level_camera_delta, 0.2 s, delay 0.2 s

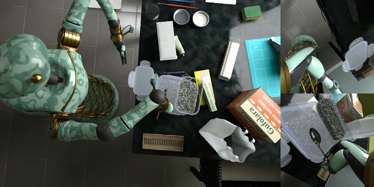R 75 938 32, -39 91 -16, 91 35 -21, 0, tips 15 31 91, 16 42 91, 6 38 53. L -90 1069 280, 18 3 -98, 2 -100 -3, 81, tips 13 31 89, 18 -110 90, 3 -111 91. Camera 1083, -1 99 11, 100 1 0

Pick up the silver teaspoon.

R500500500500500500503t500495500i500505500m500500500 L500500500500500500500t500500500i500500500m500500500
